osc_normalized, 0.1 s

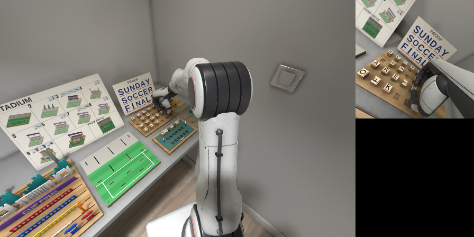R 681 -52 26, -1 0 -100, 92 39 -1, 5, tips 24 47 155, 26 86 157, 9 61 105, -14 57 94, -30 56 84. Camera 17 125 637, 66 -27 -70, -38 -92 0

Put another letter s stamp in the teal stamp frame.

[0.000, 0.000, 0.000, 0.000, 0.000, 0.000, 1.00, 0.000, 0.016, 0.000, 0.000, -0.016, -0.001, 0.000, 0.000, 0.000, 0.000, 0.000, 0.000, 0.000, 0.000, 0.000]
